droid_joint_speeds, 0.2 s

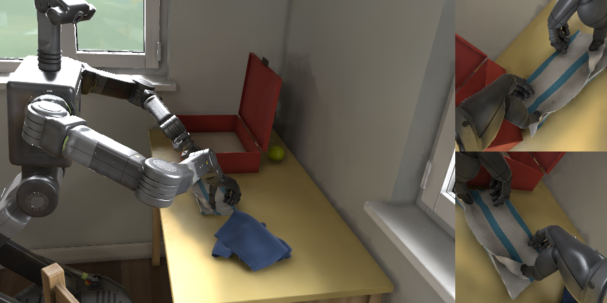R joints 79 36 -96 96 50 -46 43, 536 -77 17, 1 1 -100, 85 53 1, 45, tips 15 15 124, 21 75 125, 4 76 125, -13 75 122, -28 78 109. L joints 70 35 -88 108 30 -72 75, 496 87 16, 1 0 -100, -99 11 -1, 40, tips 15 -20 123, 21 -75 125, 4 -75 125, -13 -74 122, -28 -76 109. Torso joints 246. Base. Camera 225 -1331 818, 22 88 -43, 97 -21 8

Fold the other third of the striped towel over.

[-0.01, 0.03, 0.00, 0.05, -0.02, -0.01, 0.02, 0.39, 0.000, -0.015, -0.001, 0.000, 0.011, 0.000, 0.000, 0.020, 0.000, 0.000, 0.012, 0.000, 0.000, 0.010, 0.000, -0.01, 0.02, 0.00, 0.04, -0.02, -0.02, 0.02, 0.38, 0.001, 0.026, 0.001, 0.000, -0.026, 0.002, 0.003, -0.022, 0.002, 0.000, -0.019, 0.000, 0.000, -0.010, 0.001, 0.000, 0.000, 0.000, 0.00]
